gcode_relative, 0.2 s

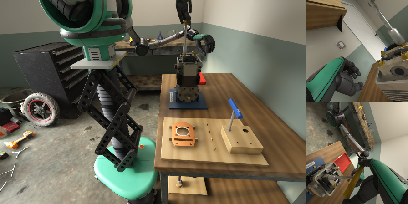R 403 74 1204, 41 5 -91, -17 99 -2, 96, tips 23 -10 121, 23 117 119, 3 119 124, -15 130 111, -33 115 94. L 534 166 1041, 32 -49 -81, -42 69 -59, 16, tips 15 -31 124, 21 -62 125, 4 -62 125, -12 -63 122, -28 -65 109. Base. Camera 313 -736 1242, -11 85 -51, 99 9 -6

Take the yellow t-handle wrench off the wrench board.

T1 G91 G1 X-0.1 Y0.4 Z-3.9 A0.0 B0.0 C1.0 S96.0
T2 G91 G1 X0.0 Y0.0 Z0.0 A0.0 B0.0 C0.0 S16.2
